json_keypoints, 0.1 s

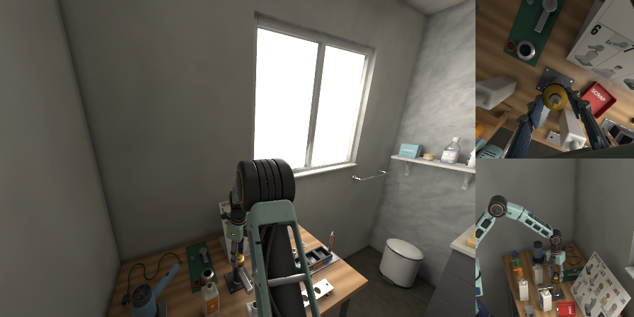R 531 -103 134, 1 1 -100, 70 -72 0, 52. Base. Camera 7 102 727, 90 -35 -26, -36 -93 0
{"arm": {"points": [529.7, -103.7, 254.0, 505.9, -77.1, 133.9, 556.3, -128.8, 134.1]}, "base": [0.0, 0.0, 0.000]}

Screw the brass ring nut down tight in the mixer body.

{"arm": {"points": [529.3, -106.5, 252.0, 517.5, -76.6, 132.1, 542.6, -134.9, 131.9]}, "base": [0.1, 0.0, 0.000]}
